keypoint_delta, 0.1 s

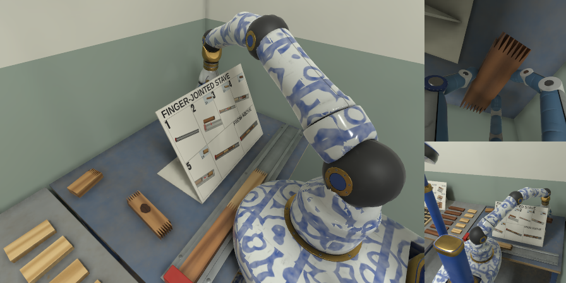R 4 475 820, -3 100 5, -75 -6 66, 51, tips 0 -37 147, 26 18 145, -27 17 145. Base. Camera 556, 3 66 75, 100 -5 0

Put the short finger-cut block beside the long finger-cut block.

R495446493490500509512502488t500509498i498494499m501493499
